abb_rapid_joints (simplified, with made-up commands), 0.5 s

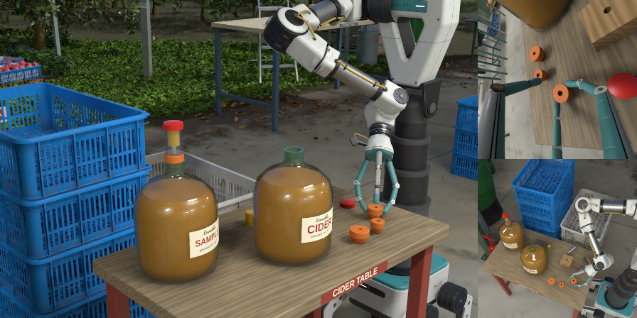R joints 87 -4 -132 124 -164 76 119, 349 135 39, 55 40 -73, -59 -44 -68, 52, tips 0 -44 200, 24 11 202, -23 12 202. Torso joints 351. Camera 1658 1058 691, -63 -71 -32, -75 66 0
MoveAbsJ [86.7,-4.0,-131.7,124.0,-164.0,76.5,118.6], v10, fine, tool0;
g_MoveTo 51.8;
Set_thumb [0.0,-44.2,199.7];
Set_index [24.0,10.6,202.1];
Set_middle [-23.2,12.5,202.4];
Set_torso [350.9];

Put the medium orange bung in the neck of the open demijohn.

MoveAbsJ [96.5,-1.6,-124.4,130.2,-154.1,76.0,117.1], v150, fine, tool0;
g_MoveTo 37.4;
Set_index [-11.0,8.4,191.9];
Set_middle [12.2,9.8,191.9];
